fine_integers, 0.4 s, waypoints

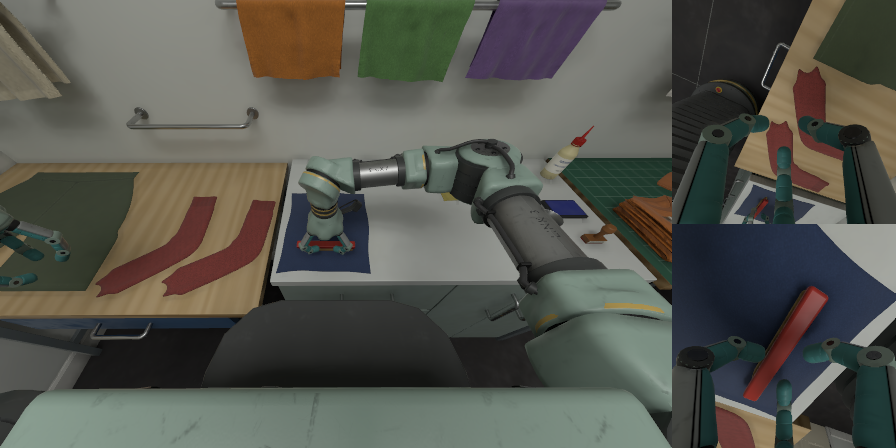R 437 27 444, 0 0 -100, -100 1 0, 45, tips 0 -31 133, 26 15 132, -26 15 132. L 301 547 601, 1 -1 -100, 53 85 -1, 39, tips 0 27 147, 24 -14 147, -24 -14 147. Base. Head 0 52. Camera 100 3 970, 62 0 -79, 0 -100 0
43744,2710,44387,22092,-22324,7,4518,0,-3088,13264,2628,1549,13231,-2622,1536,13206,30105,54740,60118,8723,30104,-116,3949,0,2743,14661,2429,-1374,14665,-2426,-1377,14665,0,0,0,-23,9019

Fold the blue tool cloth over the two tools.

43170,1452,47346,22083,-22324,1,4561,0,-3164,13266,2563,1595,13220,-2599,1491,13199,30097,54742,60122,8724,30103,-123,3967,0,2765,14667,2471,-1354,14669,-2468,-1358,14669,-7,-14,1,-26,9019
